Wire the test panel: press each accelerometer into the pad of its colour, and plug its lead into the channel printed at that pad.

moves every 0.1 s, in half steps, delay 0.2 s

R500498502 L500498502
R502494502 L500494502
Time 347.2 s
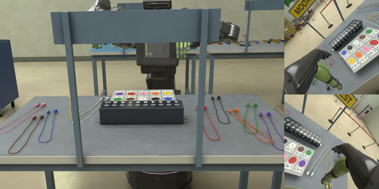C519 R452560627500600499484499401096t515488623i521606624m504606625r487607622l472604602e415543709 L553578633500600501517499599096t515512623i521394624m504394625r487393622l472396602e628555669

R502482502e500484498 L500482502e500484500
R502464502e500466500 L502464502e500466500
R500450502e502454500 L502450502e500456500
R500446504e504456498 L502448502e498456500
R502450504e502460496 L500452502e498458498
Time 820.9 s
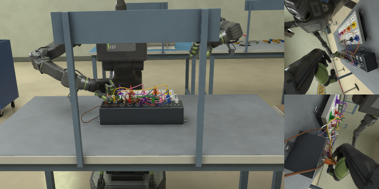C519 R472612557573544448559497581002t518533607i518555609m506546562r490544556l478542550e374575614 L563572580442550436574500433013t518473606i517433608m506457574r490460566l478461559e608544666

R498502502t503526481i507472476
R498504502t504528478i508471473
R498506502
R500508502t504528479i508470473
R500508504
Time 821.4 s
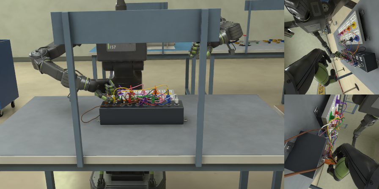C519 R472612557573544448559497581001t518534607i518555609m506546562r490544556l478542550e374575614 L563572580442550436574500433013t518473606i517433608m506457574r490460566l478461559e608544666

hold
hold
hold
R500506502
R500510502
R498512502
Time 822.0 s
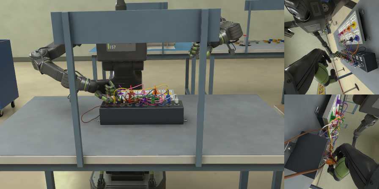C519 R472613557573544448559498581001t517535607i518556609m506546562r490544556l478542550e375576614 L563572580442550436574500433013t518473606i517433608m506457574r490460566l478461559e608544666

R498514502
R498516502
R498498502
hold
hold
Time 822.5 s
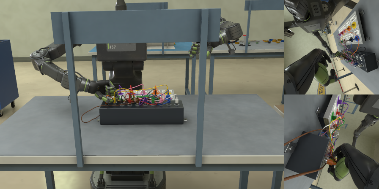C519 R472614557573544448559497581001t516535606i518556609m506546562r490544556l478542550e375576614 L563572580442550435574500433013t518473606i517433608m506457574r490460566l478461559e608544666

hold
hold
hold
R500498502t505527481i508470474m500499501
Rt503519488i505479484m500499504r500499502l501498502
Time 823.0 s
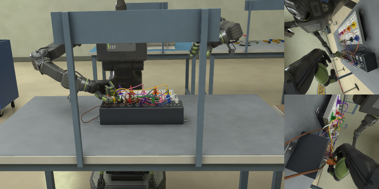C519 R472614557573544448559497581001t517535606i518556609m506546562r490544556l478542550e375576614 L563572580442550436574500433013t518473606i517433608m506457574r490460566l478461559e608544666

R500496502t501504497i501497495m500498507r500499505l501498506
R500494502t500495500i499508498m500499506r500497509l501497507
R500488502498500500500t500494501i499509499l501499506
R502480502498500502500t500493502i499509500m500500502l501499504
R500478502498500504500t500497500i500504500m500500502r500500502
R498478502t500500499i500501500m500500505l500500501
